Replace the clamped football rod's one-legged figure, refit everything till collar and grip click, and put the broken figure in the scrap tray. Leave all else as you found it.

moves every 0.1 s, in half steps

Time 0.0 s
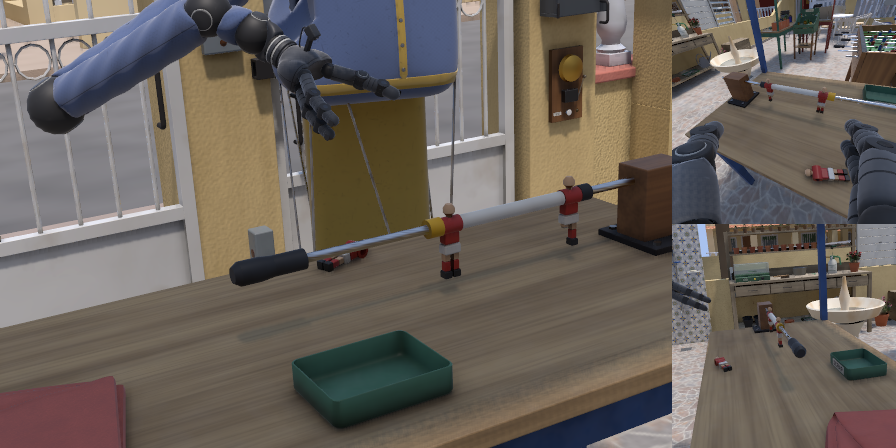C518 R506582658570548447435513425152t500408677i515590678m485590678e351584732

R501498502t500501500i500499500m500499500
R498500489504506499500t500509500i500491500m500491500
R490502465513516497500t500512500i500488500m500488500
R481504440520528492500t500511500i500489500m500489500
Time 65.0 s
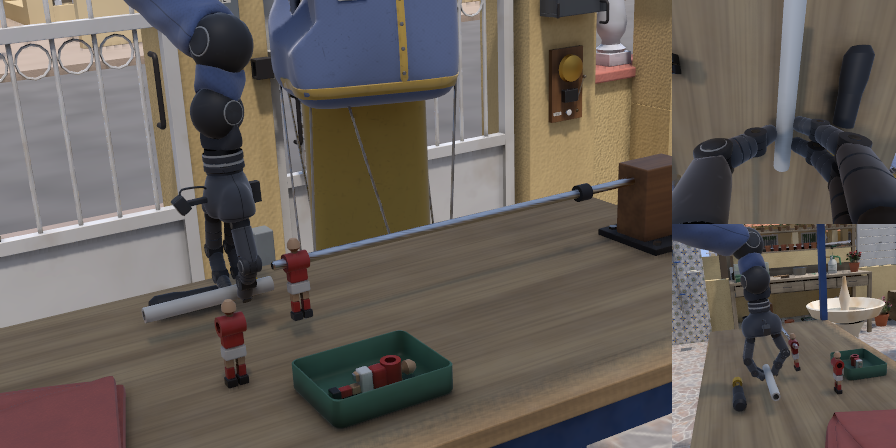C518 R456629574502600496455505589017t500480676i515520678m485519678e400502666

R486444437476500488500
R488448436476500488500
R493452441476500488500e472498516
R506464448478500489500
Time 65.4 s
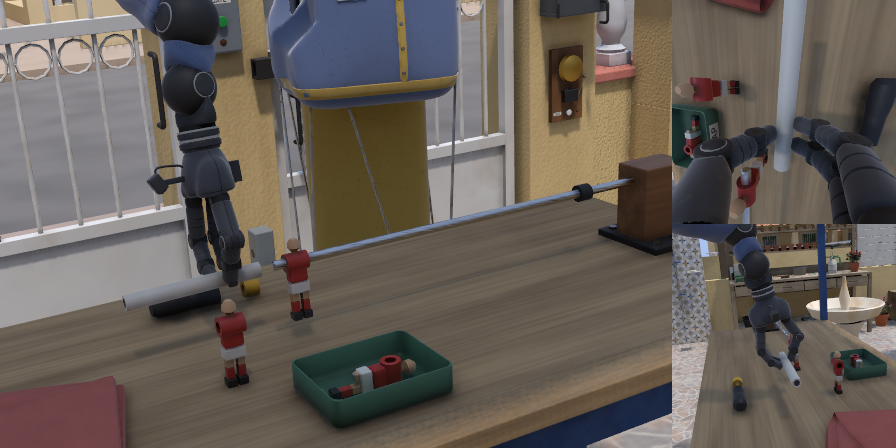C518 R453618560511597479456523587017t500480676i515520678m485519678e392499670

R516474457481500492500
R522484468487500495500
R521492478489500495500
R514496491
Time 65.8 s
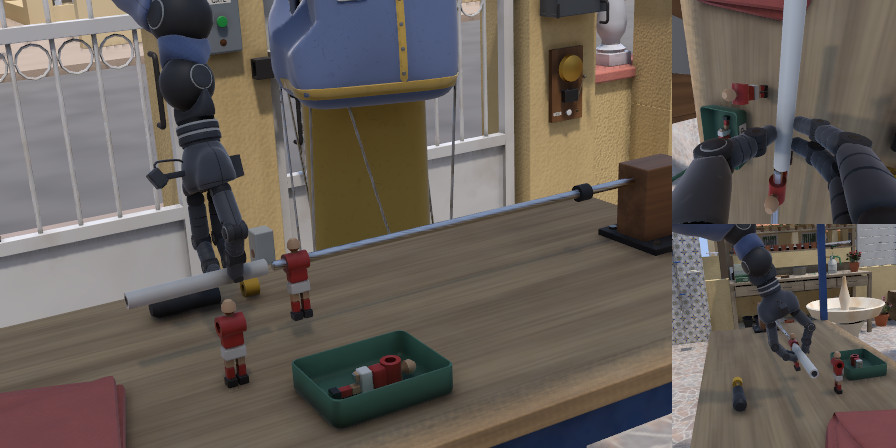C518 R457613550517593467458537583017t500480676i515520678m485519678e391501671

hold
hold
hold
hold
R503498503
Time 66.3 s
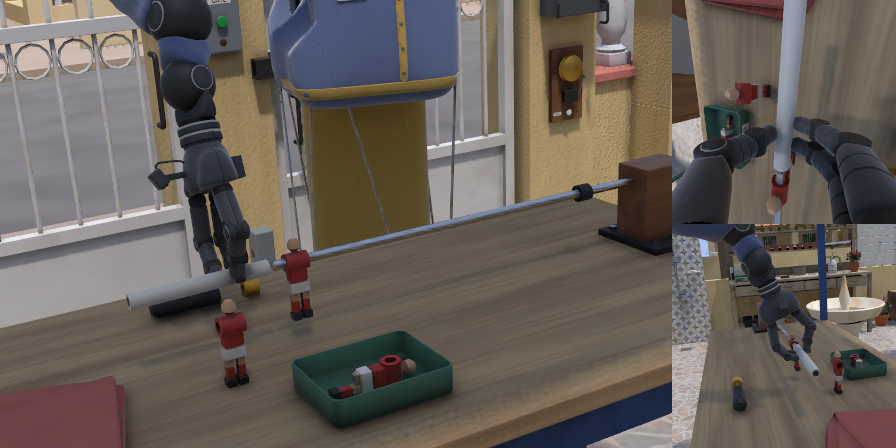C518 R457613550517593466458538583017t500480676i515520678m485519678e391501671

R507498504498500501500
R511498505497500503500
R511496507
R510496509
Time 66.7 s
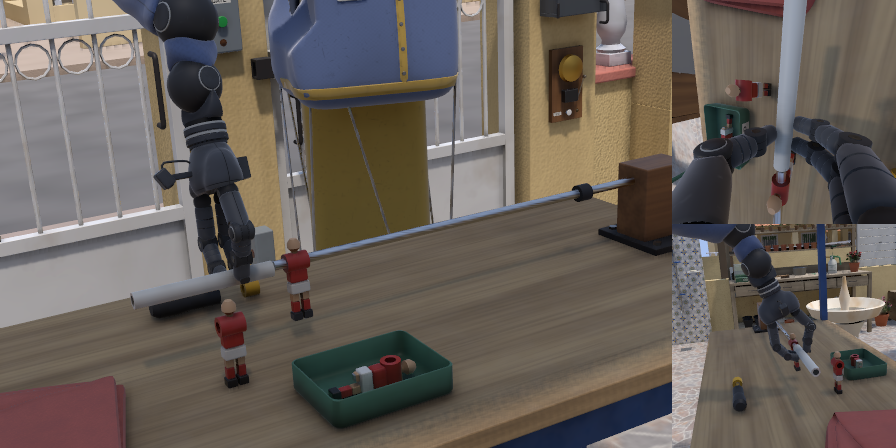C518 R459614550516592465457538582017t500480676i515520678m485519678e391501670

R510496509
R511496507
R511496507
hold
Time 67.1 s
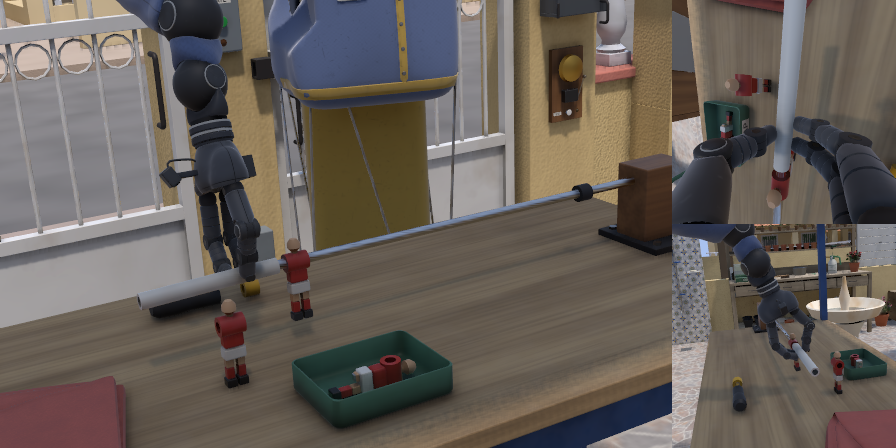C518 R460613551516592465457538582017t500480676i515520678m485519678e392501670

R503496503
hold
hold
R522498513
R546498525
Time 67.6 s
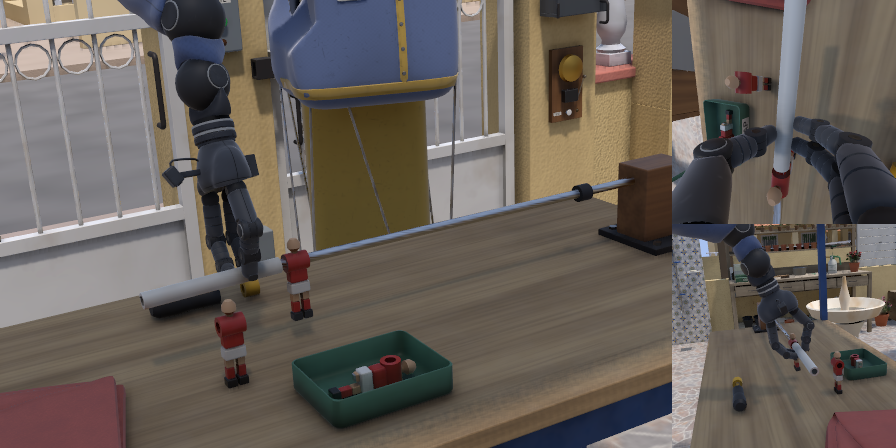C518 R463614552516592465457538582017t500480676i515520678m485519678e392501670

R566496534501500502500
R579496541e530496484
R586498545e533498483
R586498545e535502481
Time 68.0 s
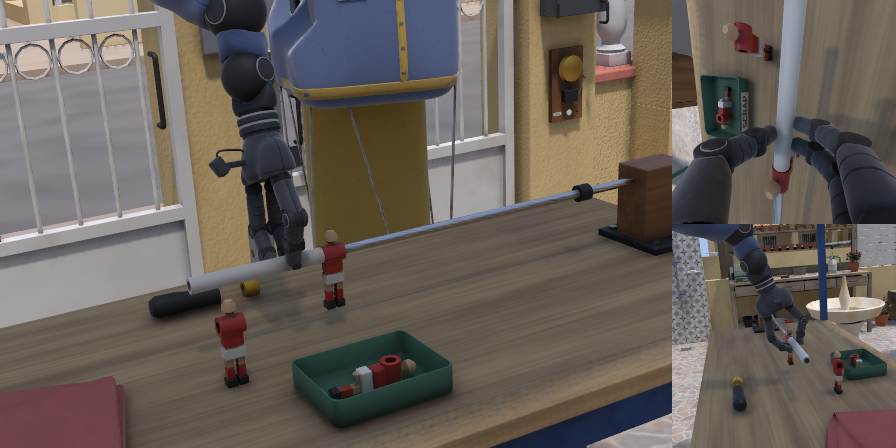C518 R479613561515593466457537582017t500480676i515520678m485519678e397499668

R586498545502500500500e537502482
R584498544e541500481
R586498545
R579498541502500500500
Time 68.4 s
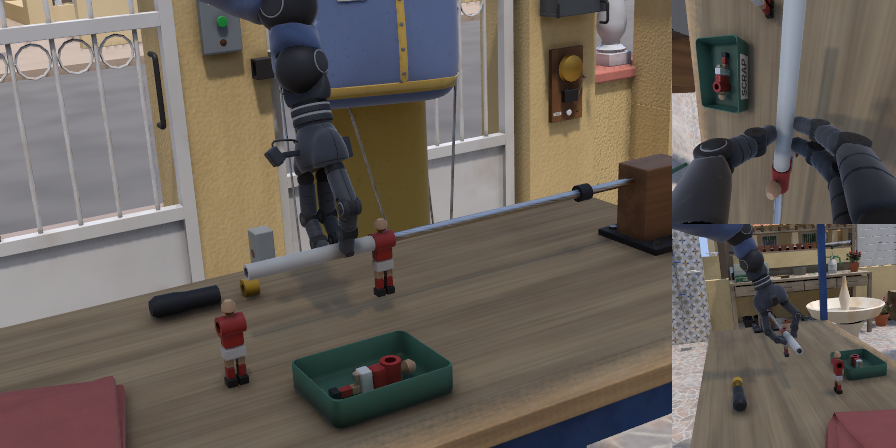C518 R495613569515593466457537583017t500480676i515520678m485519678e405498664

R562498533t500516494
R542500524
R522498513
hold
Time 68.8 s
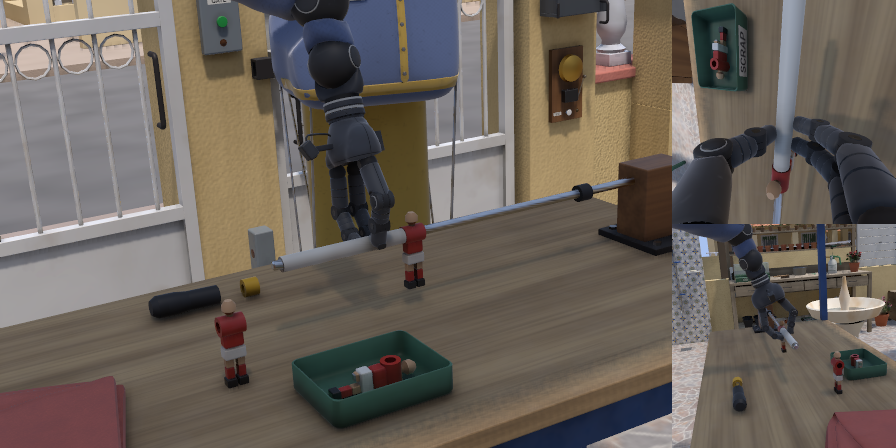C518 R507613575515593467457536583017t500480676i515519678m485519678e410498662

hold
hold
Rt500508498i500493498m500493498
Rt500499500i500499500m500499500
Rt500499500i500502500m500501500
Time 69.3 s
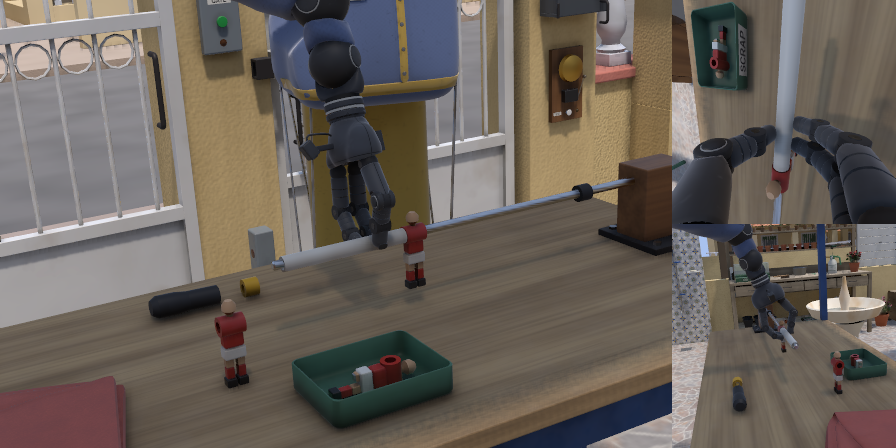C518 R507613575515593467457536583018t500479676i515520678m485519678e410498662

R502496500t500498500i500503500m500503500
Rt500497500i500504500m500504500
R500492502t500492500i500508500m500509500
R494474507t500484500i500516500m500516500
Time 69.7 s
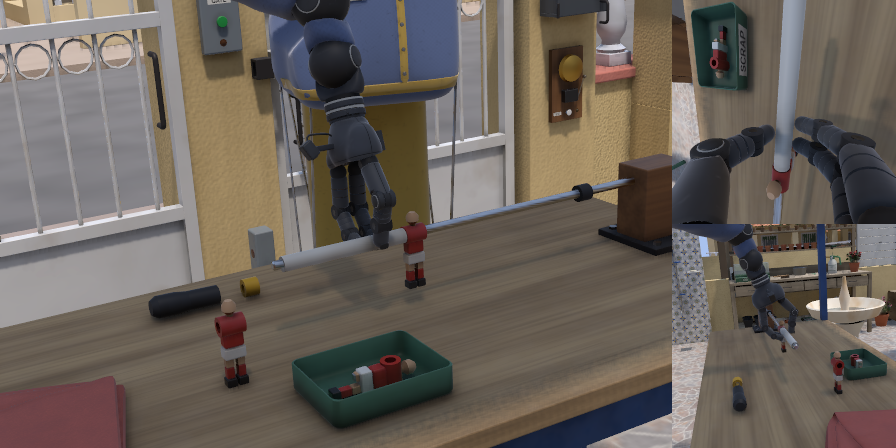C518 R507613575515593467457536583027t500475676i515524678m485524678e410498662

R486454507t500485500m500515500
R473452494i500510500e481478512
R459460472e483484510
R446466449500500498500i500502500e484494509
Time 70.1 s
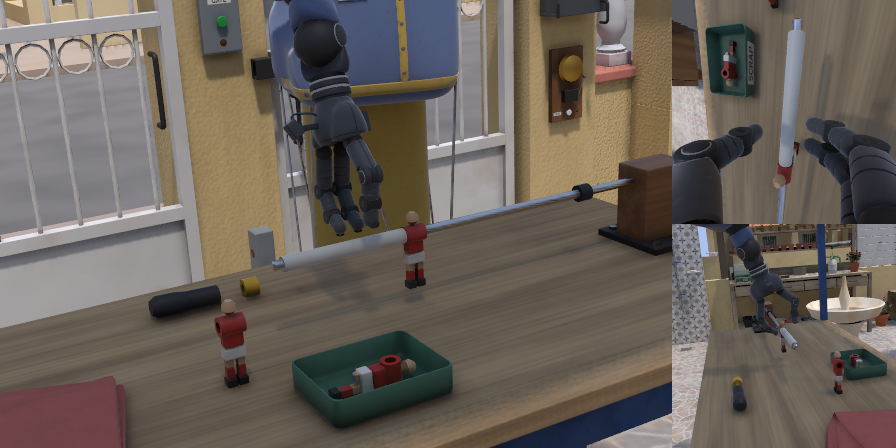C518 R501604573515593467457536583055t500460676i515538678m485538678e405493665

R437474434t500499500
R429478426498500500500
R429484426
R428494428496500499500
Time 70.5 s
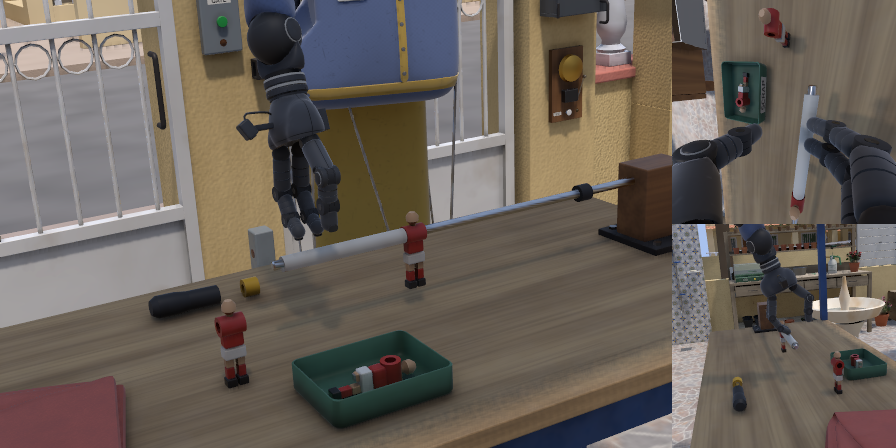C518 R485600557516593467457537583057t500460676i515539678m485539678e403493666

R431502426
R429512426e517524488
R432520429498502500500e522526487
R432526429497502497500
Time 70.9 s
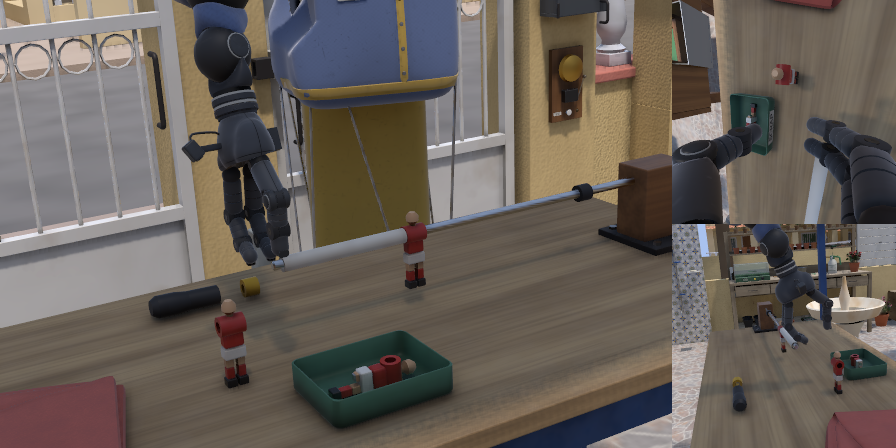C518 R469603540517593467458538583057t500460676i515539678m485539678e405497664

R435528436
R450522449
R467512466
R483504484
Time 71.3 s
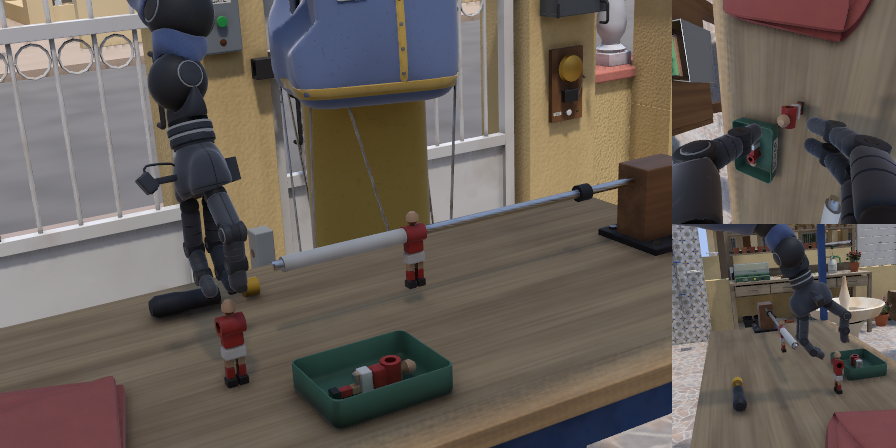C518 R458608529518592466458538582057t500460676i515539678m485539678e410504661

hold
hold
hold
hold
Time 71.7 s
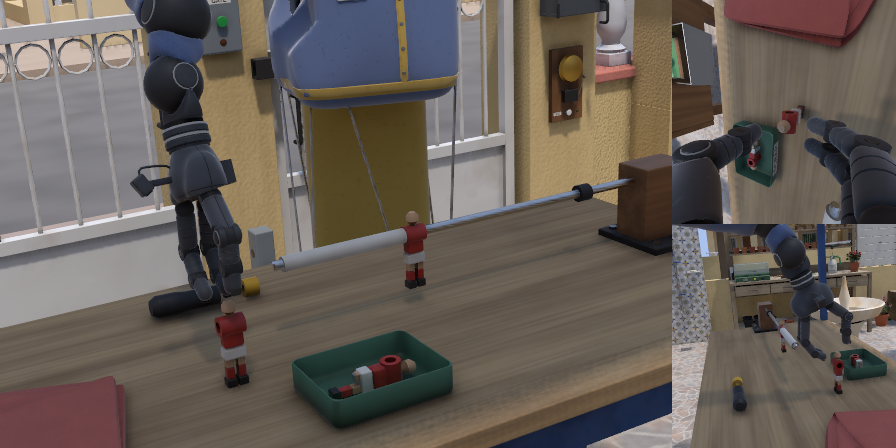C518 R457609527518592465458539582057t500460676i515539678m485539678e410504661

R504516499t500504500i500496500m500496500
R505532495i500497499m500496499
R507542496t500503500i500497500m500497500
R507542496t500505499i500496499m500496499
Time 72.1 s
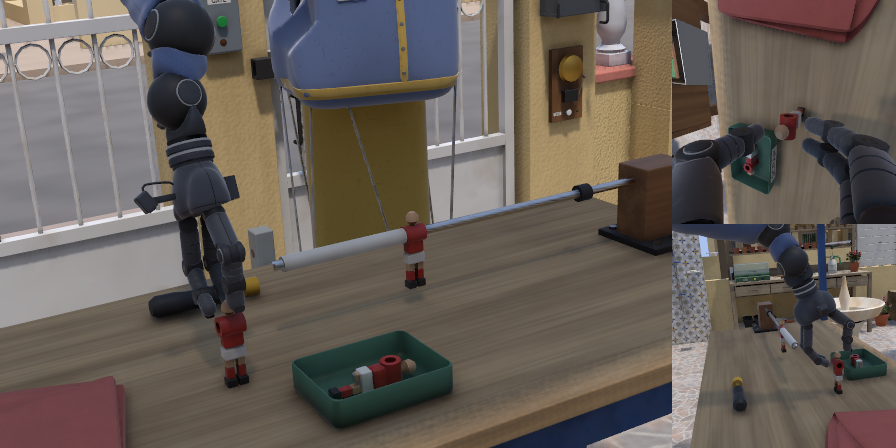C518 R458614526518592466458539582051t500463677i515536678m485536678e413508660

R505532497t500511498i500491499m500491499
R504522499t500500501i500500501m500500501
Rt500497501i500502501m500502501
Rt500494501
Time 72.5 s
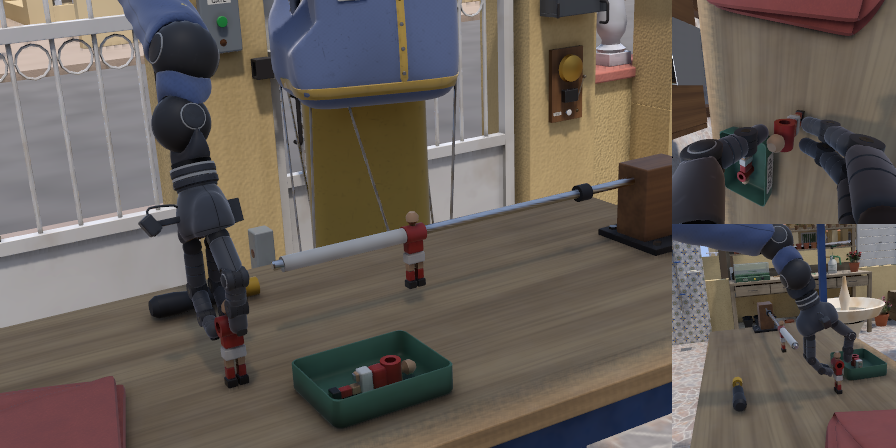C518 R458621525518592466459539582042t500468676i515532678m485532678e415512659

hold
R501498502
Rt500505500i500496500m500495500
Rt500512500i500488500m500487500
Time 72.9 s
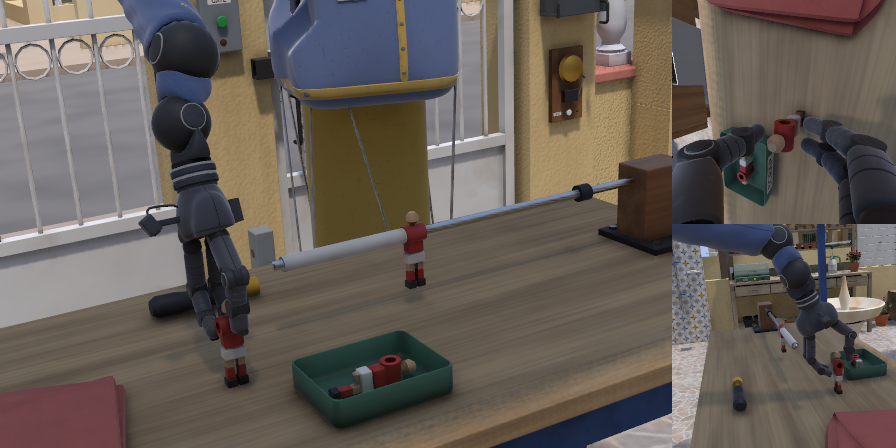C518 R458621525518592465459539582047t500464677i515534678m485534678e415512659

Rt500512500i500488500
Rt500512500i500488500m500487500
Rt500505500i500495500m500494500
Rt500501500i500495500m500499500
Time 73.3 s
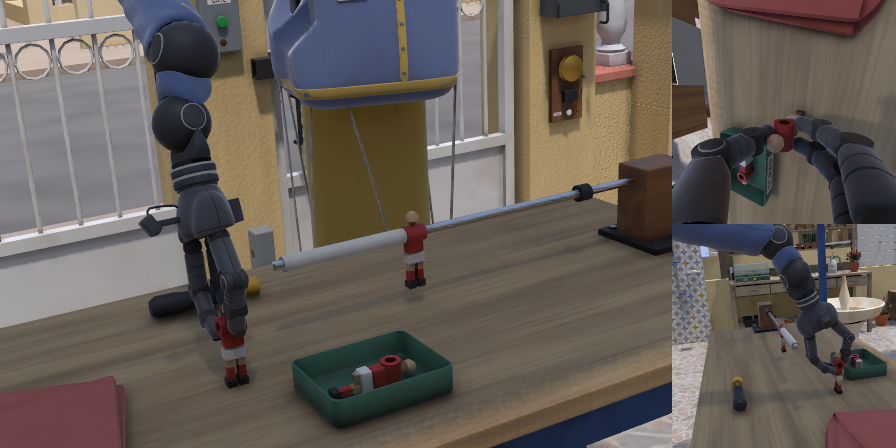C518 R458621525518592465459539582023t500476677i515522679m485521679e415512659

Rt500507497i500495498m500494497
Rt500515494i500490496m500488495
R503492505t500521491i500486494m500484493
R504476509m500485495
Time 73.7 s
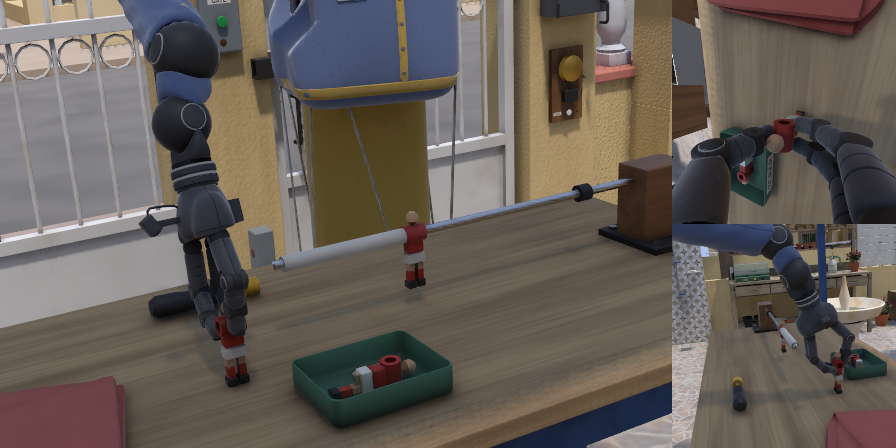C518 R458621525518592465458539582020t500478676i515521678m485520678e415512659

R504462517
R506464534t500519493m500485495
R508476553
R513486575
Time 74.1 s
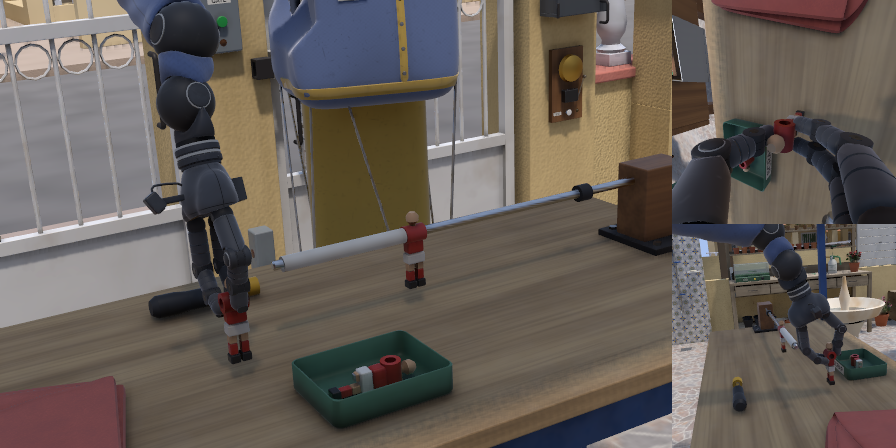C518 R460615532517592465459539582020t500478676i515521678m485520678e407507662

R517488588
R519490587e449484527
R520492574
R518494555
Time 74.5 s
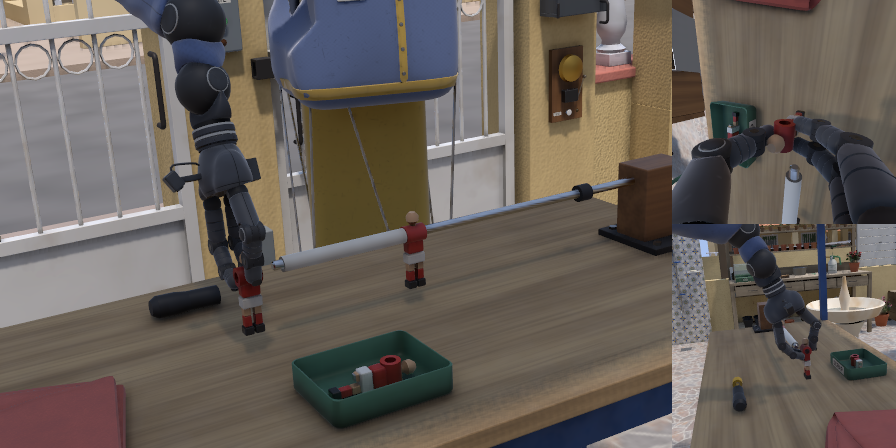C518 R463614549517592464459540582020t500478676i515521678m485520678e393502669

R513496534
R507496516
R504498507
hold
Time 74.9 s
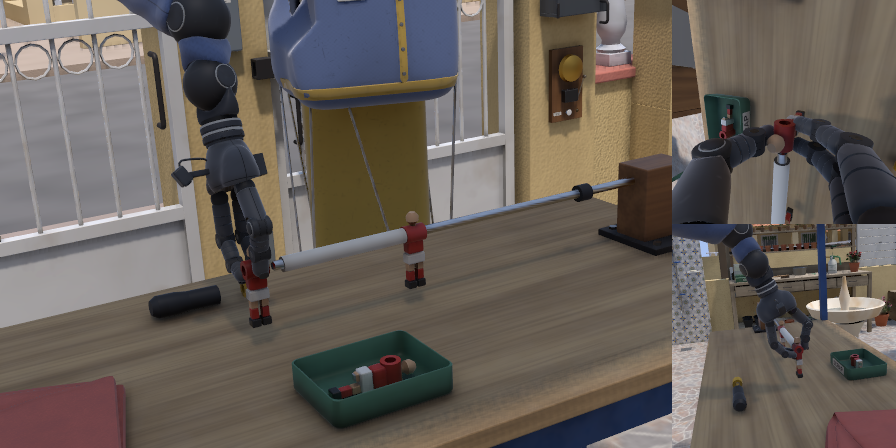C518 R465614554518592465459539582020t500478676i515521678m485520678e391502671

hold
hold
R504496501
R506498501
R507500504
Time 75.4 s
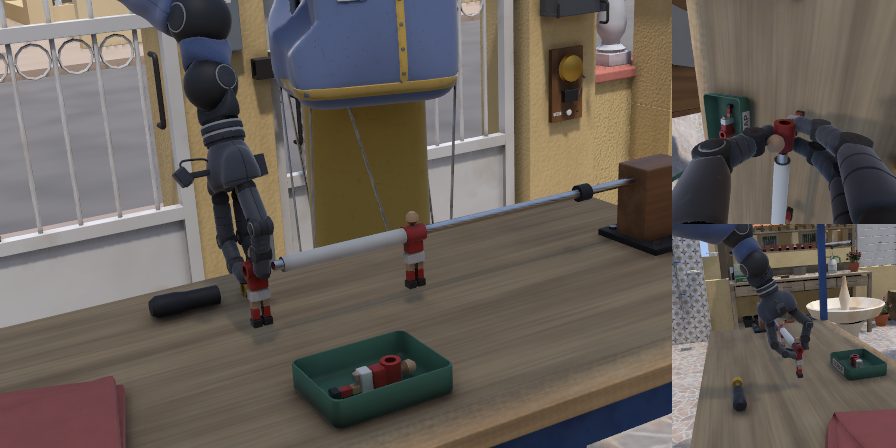C518 R465614554518592465459539582020t500478676i515521678m485520678e391502670

R509498506
R511496507
R511494507
R511496507
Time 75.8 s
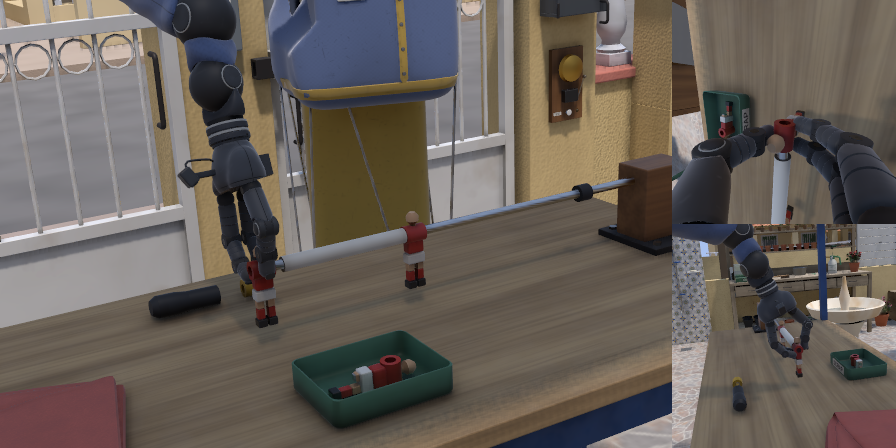C518 R467614554518592465459539582020t500478676i515521678m485520678e392502670

R511496507
R509496506
R505496505
hold
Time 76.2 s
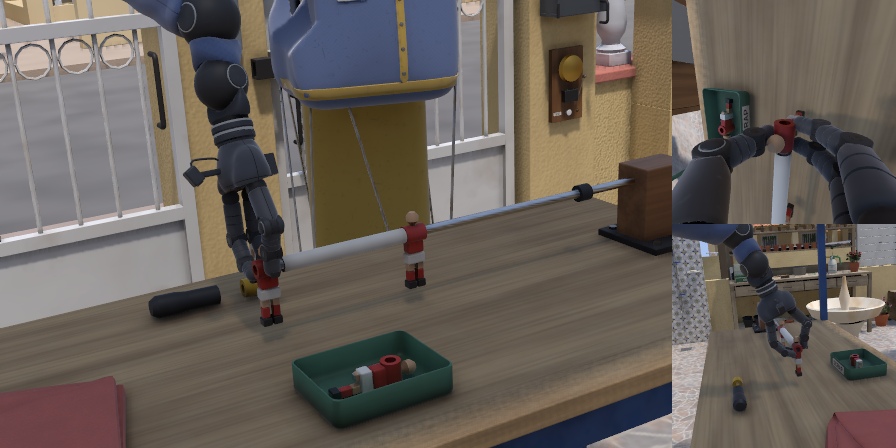C518 R469614555518592465459539582020t500478676i515521678m485520678e392502670

hold
R520496511
R538496521
R544496524
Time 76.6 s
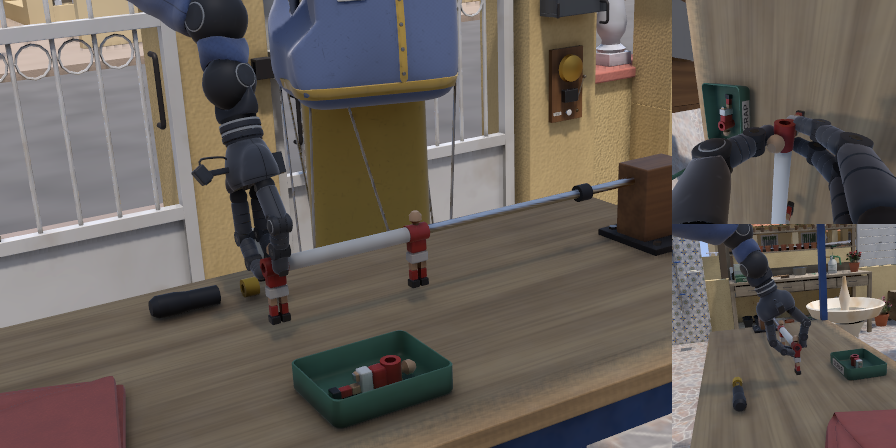C518 R472614557518592465459539582020t500478676i515521678m485520678e393502669

R536496521
R522496511
hold
R501496502
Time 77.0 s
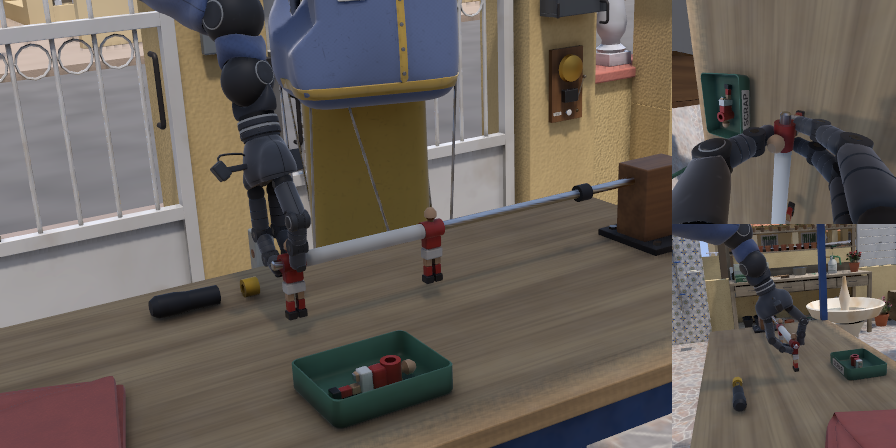C518 R477614559518592465459539582020t500478676i515521678m485520678e394502669

hold
hold
Rt500514495i500489496m500488496
R501494504t500505499i500496499m500496499
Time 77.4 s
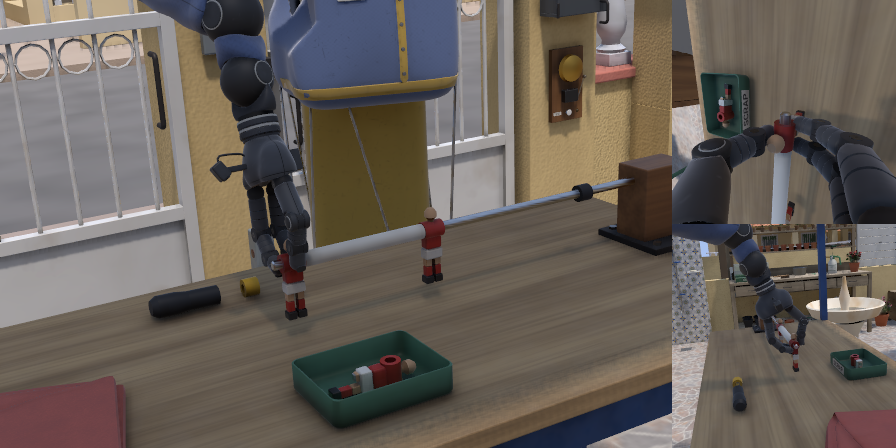C518 R477614559518592465459539582020t500478676i515521678m485520678e394502669

Rt500499500i500501500m500501500
Rt500498500i500502500m500502500
Rt500497500i500503500m500503500
R501492502t500496500i500504500m500504500
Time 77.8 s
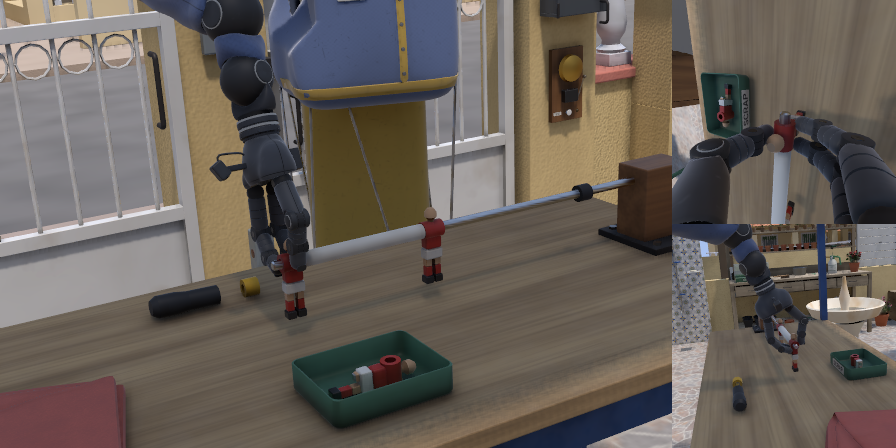C518 R477614560518592465459539582026t500475677i515523678m485523678e394502669

R501470506t500488500i500512500m500513500
R496448516501500502500t500484500i500516500m500516500e499470506
R486438534503500503500t500487500i500513500
R474442551507500504500
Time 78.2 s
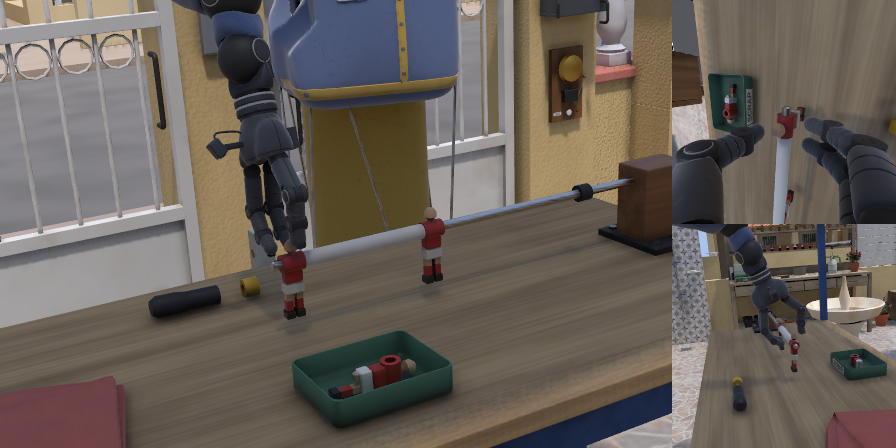C518 R476607562517592466458538582050t500463677i515535678m485536679e391495671

R466472568513500505500
R461504579519500508500
R460530583520500511500
R460536585518500510500e481502512
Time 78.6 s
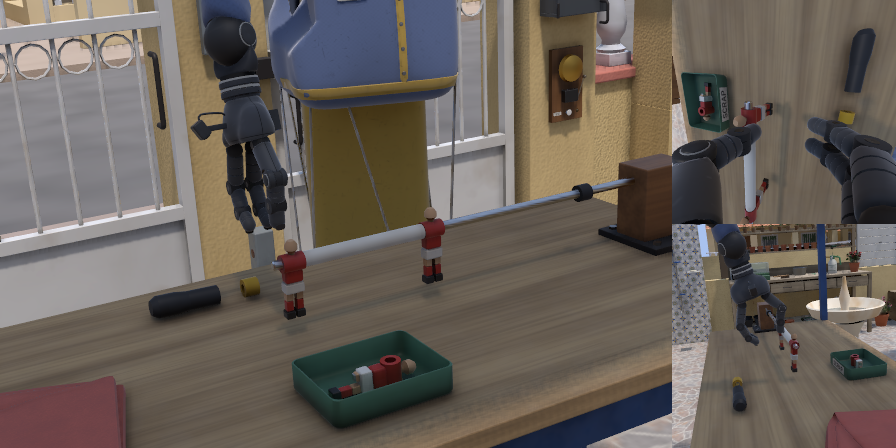C518 R467605579512596476457527586059t500459677i515540678m485540679e385493676

R457538589518498510500
R458540583521498509500
R467554570521500509500
R475566554519500508500
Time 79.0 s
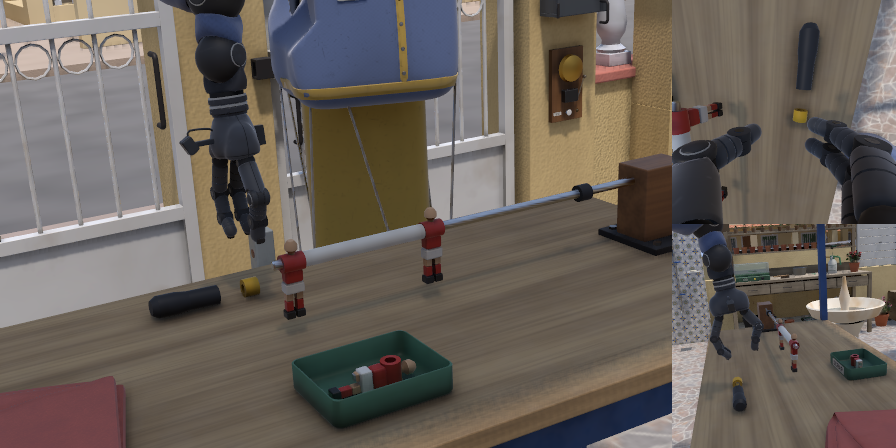C518 R458615597506599489455512588059t500459677i515540678m485540679e380495679

R487562530515500508500
R495550511509500506500e525520479
R501526504
hold
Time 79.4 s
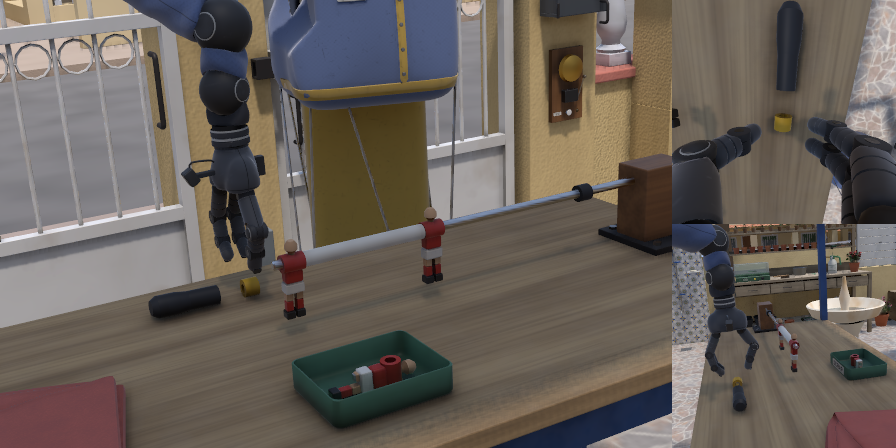C518 R456626601502600497455504589059t500459677i515540678m485540679e384498676

hold
hold
hold
hold
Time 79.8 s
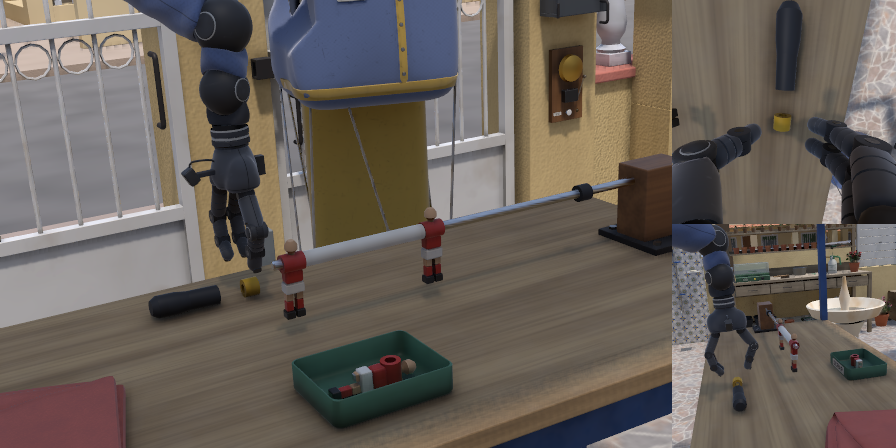C518 R456626601502600496455504589059t500459677i515540678m485540679e384498676

hold
R502514500500502500500t500505500i500496500m500495500
R502532499i500495500m500494500
R504542499500502500500t500505500i500495500
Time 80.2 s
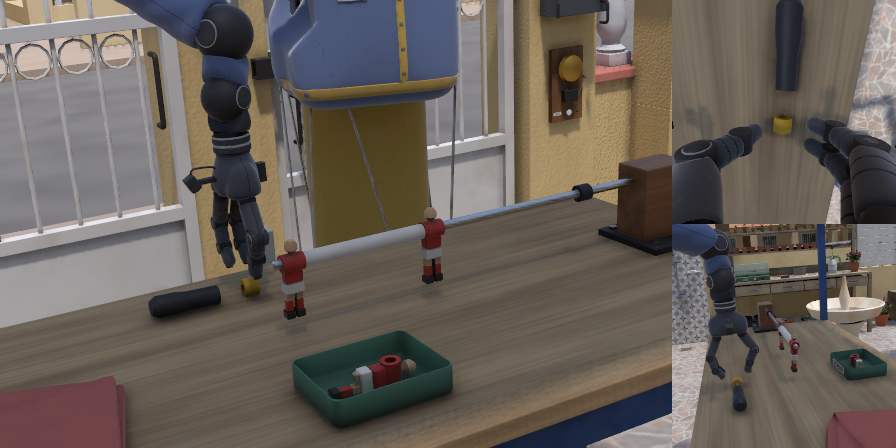C518 R456629601502600497455504589055t500461677i515539678m485538679e385501675

R505542497500502500500t500501500i500499500m500498500
R502534499500502500500t500507498i500495499m500495498
R502522500t500502500i500498500m500498500
R501508502t500507499i500495499m500494499
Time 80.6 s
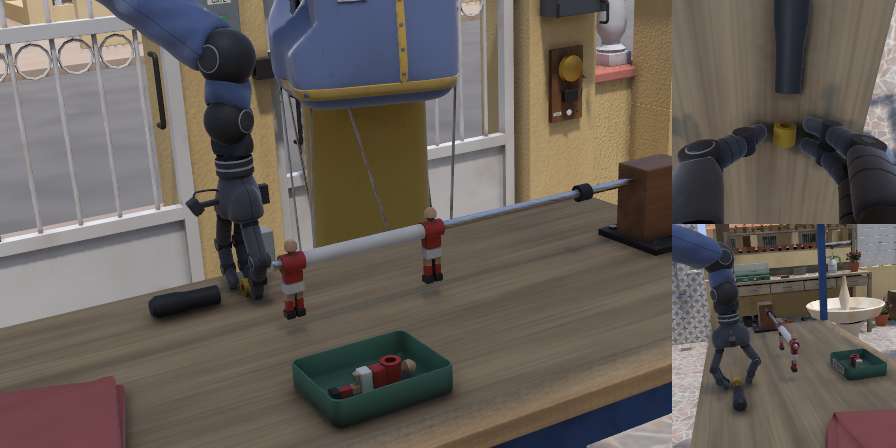C518 R456638600502600497456503590044t500467676i515533678m485532678e386505673

Rt500499501i500500501m500501501
Rm500501500
Ri500501500
hold
Rt500499500
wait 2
Rt500509500i500492500m500492500
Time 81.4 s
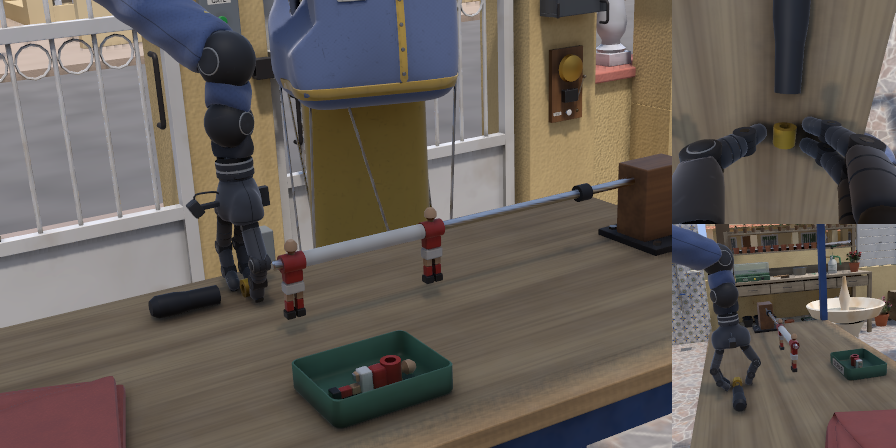C518 R456639600502600497456503590045t500466677i515533678m485533678e386506673

Rt500512500i500489500m500488500
Rt500513500i500489500m500488500
Rt500506500i500490500m500490500
Rt500501499i500501500m500499499
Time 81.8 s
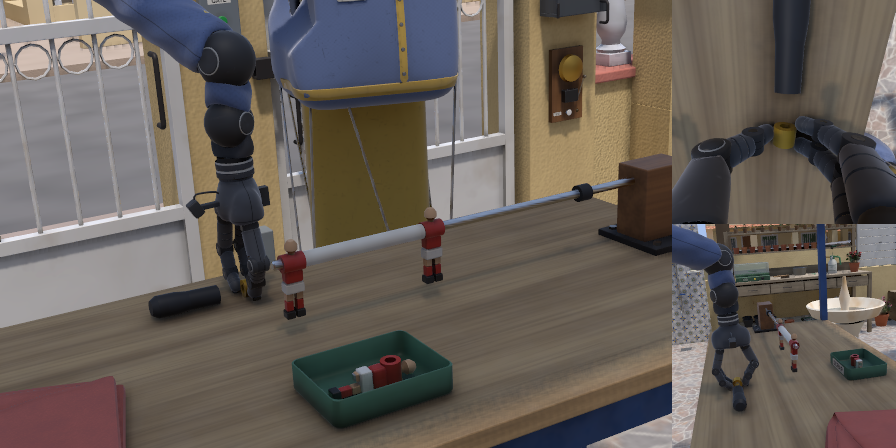C518 R456638600502600497456503590025t500476677i515523678m485523679e386506673

Rt500508496i500496498m500494497
Rt500516493i500491496m500490495
Rt500521492i500486495m500485495
R502484500t500519493i500486495
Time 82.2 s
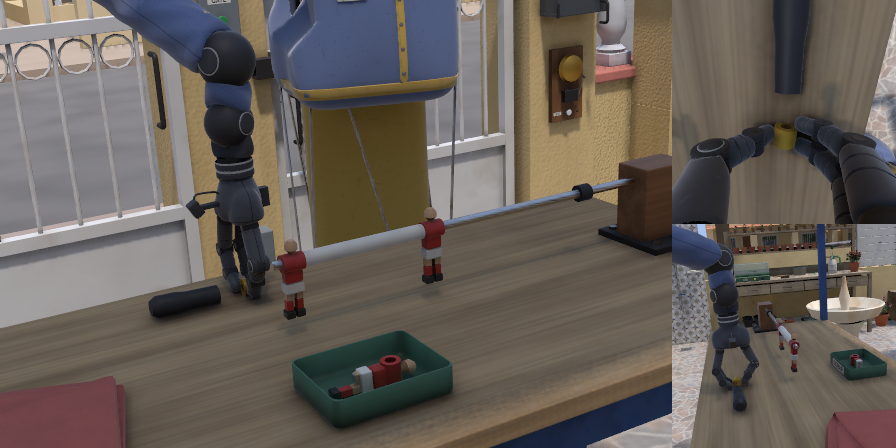C518 R456639600502600497456503590022t500478676i515523677m485523678e386506673

R503462497498502500500
R504448484494500499500t500514495i500488496
R503446468493498496500t500508497i500499500m500485495e499478504
R506450448489500495500t500509497i500505503m500482494e504486499
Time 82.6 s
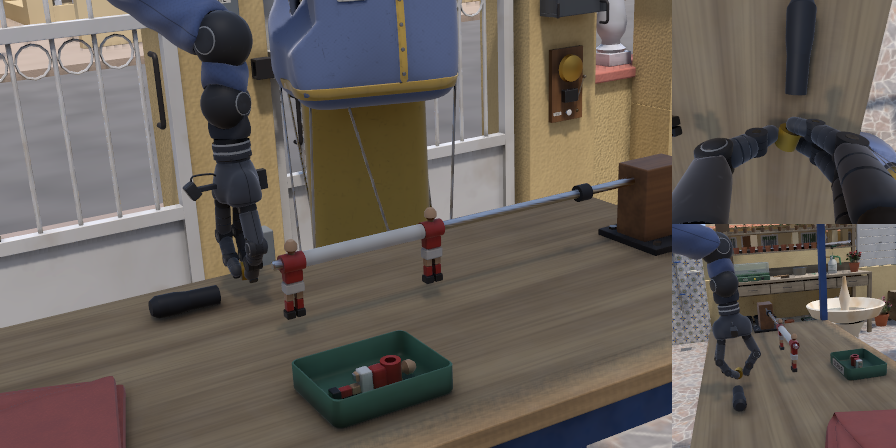C518 R457631597503600494456506590014t500482675i515512674m485525679e385501674

R508458430485500494500t500511496i500504502m500480493e507496496
R509462416483498492500t500513494i500501500m500479492e510500494
R508462412482498490500i500498499e512500493
R510460412479498491500t500515494i500496499m500477492
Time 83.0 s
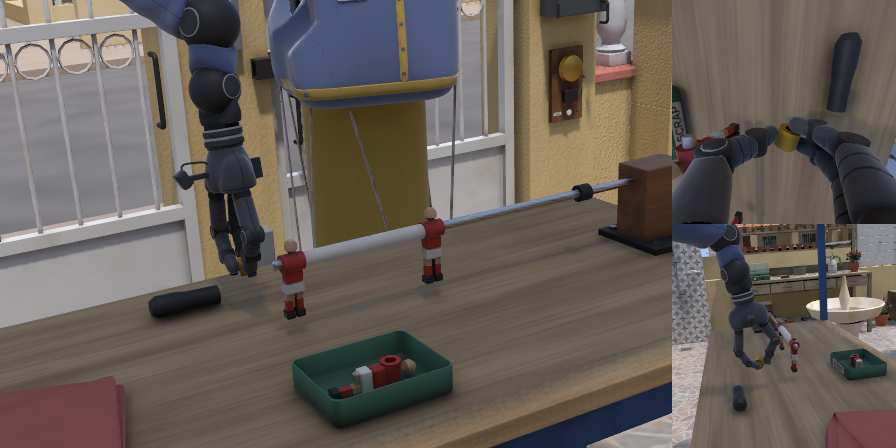C518 R458621577509598483457520588015t500482675i515515675m485525679e387499673

R512460414479498491500
R519466420481500492500
R526474430483500492500i500500501m500476491
R531484448487498495500
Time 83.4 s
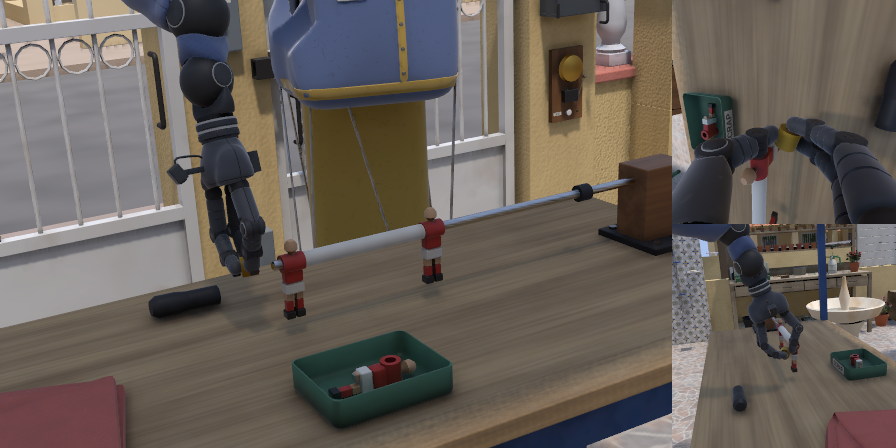C518 R462614559515594471457533584014t500482675i515512675m485525679e390500671

R528492467491498496500
R520496484492500498500
R509496496
hold
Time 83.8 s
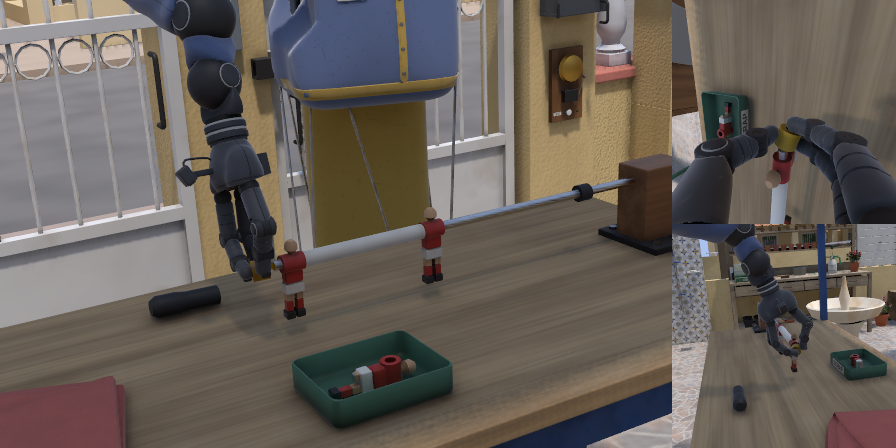C518 R466614554517593466457538582014t500482675i515513676m485525679e392502670

hold
hold
Rm500475490
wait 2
R490496524504496501500
